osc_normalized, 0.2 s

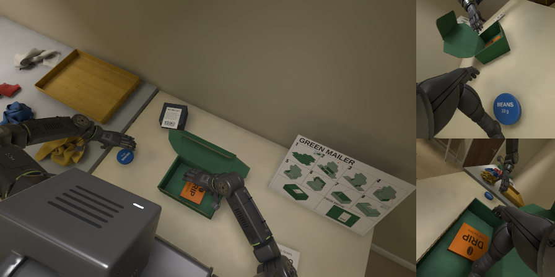R 348 34 125, -8 7 -99, 4 100 7, 81, tips 11 -31 89, 17 111 89, 3 110 91, -11 110 88, -26 105 70. L 336 433 102, 2 -4 -100, -42 91 -4, 81, tips 13 31 89, 18 -110 90, 3 -110 91, -11 -111 88, -26 -105 69. Base. Camera 141 -112 1036, 41 22 -89, 48 -88 1

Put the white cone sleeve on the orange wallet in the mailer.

[-0.049, -0.254, 0.038, -0.005, 0.004, -0.210, -0.99, 0.000, 0.000, 0.000, 0.000, 0.000, 0.000, 0.000, 0.000, 0.000, 0.000, 0.000, 0.000, 0.000, 0.000, 0.000, -0.001, -0.002, 0.002, 0.000, 0.000, 0.000, -1.00, 0.000, 0.000, 0.000, 0.000, 0.000, 0.000, 0.000, 0.000, 0.000, 0.000, 0.000, 0.000, 0.000, 0.000, 0.000, 0.000, 0.000, 0.000]
